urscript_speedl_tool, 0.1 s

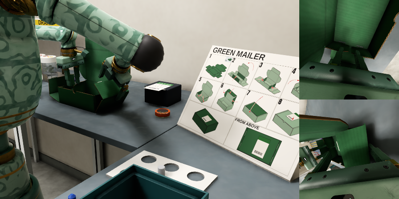R -160 299 1127, -39 74 54, 59 66 -47, 110. L -341 315 1262, 4 100 5, -62 6 -78, 35. Base. Camera 392, 0 30 95, 100 1 0

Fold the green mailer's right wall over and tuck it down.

speedl(in_tool([-0.005, -0.015, 0.008, 0.18, 0.09, -0.02]), a=5) # right
rq_move(0) # right
speedl(in_tool([0.000, 0.000, 0.000, 0.00, 0.00, 0.00]), a=5) # left
rq_move(169) # left
set_base([0.000, 0.000, 0.00])
